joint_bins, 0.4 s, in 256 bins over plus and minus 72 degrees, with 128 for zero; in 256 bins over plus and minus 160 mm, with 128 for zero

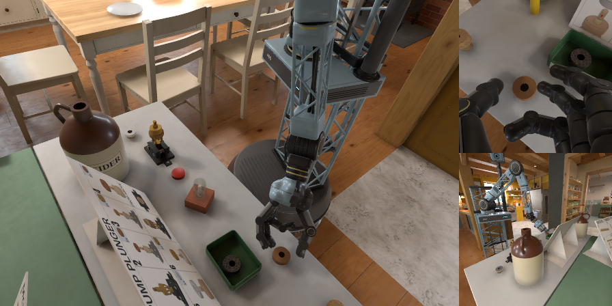R joints -46 47 16 129 18 -42 73, 413 565 51, 43 55 -71, 78 -63 -1, 54, tips 0 -65 176, 30 30 178, 0 13 178, -30 -25 119. Torso joints 486. Camera 710 849 767, -29 -63 -72, -94 34 7

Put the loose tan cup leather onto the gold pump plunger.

128 134 127 125 125 125 129 91 128 128 128 128 128 128 128 128 128 128 128 128 128
